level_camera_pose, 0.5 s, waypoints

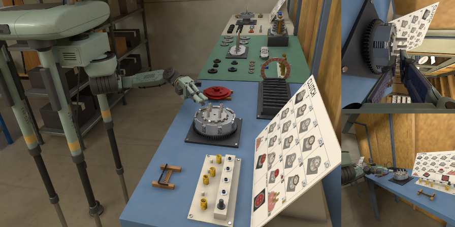R 85 508 1001, 47 14 -87, 6 -99 -13, 7. Base. Camera 605, -4 49 87, 100 8 0
R521627500547514413506401487007 B500500500

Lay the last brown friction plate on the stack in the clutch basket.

R522621503547514413506401488009
